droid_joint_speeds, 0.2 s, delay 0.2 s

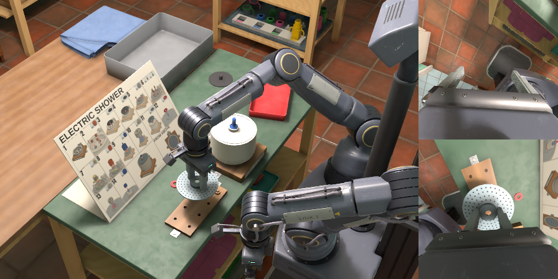R joints -35 65 40 60 -45 86 -3, 398 213 115, -1 -1 -100, 97 -23 -1, 40. L joints 17 -37 -20 135 -30 70 -2, 130 371 112, 0 0 -100, 42 -91 0, 110. Torso joints 416. Base. Camera -177 1031 1277, 39 -59 -71, -84 -55 0

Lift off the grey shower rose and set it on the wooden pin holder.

[0.04, 0.22, 0.01, 0.05, -0.16, -0.20, 0.09, 0.73, 0.00, 0.00, 0.00, 0.00, 0.00, 0.00, 0.00, 0.00, 0.000, 0.000, 0.000, 0.00]
